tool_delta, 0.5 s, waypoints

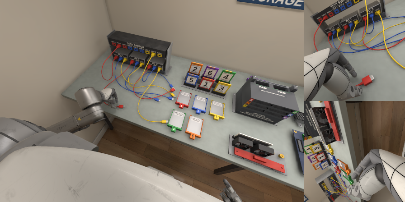R 275 547 10, -43 -32 85, 22 87 44, 9, tips 16 33 135, 16 68 135, 7 47 80, -11 44 71. L -207 602 404, 14 99 0, -2 0 -100, 14, tips 15 -29 134, 16 -71 136, 7 -47 80, -11 -43 71. Base. Head 22 55. Camera 636, 0 82 57, 100 0 0

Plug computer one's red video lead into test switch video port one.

R500500500500500500499t500500499i500500500m500500500r500500500 L513499520500500500501t501500500i500500500m500500500r500500500 B500500500
